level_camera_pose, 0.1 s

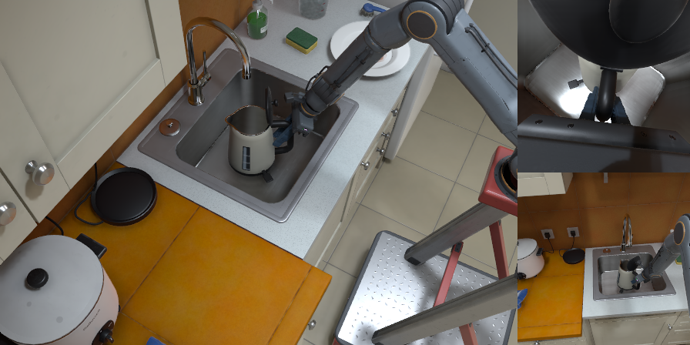R 68 1346 1038, -50 87 0, 1 0 100, 24. Camera 2189, 1 83 56, 100 -1 0
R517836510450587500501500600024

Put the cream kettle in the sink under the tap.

R517837509450587500501500600048
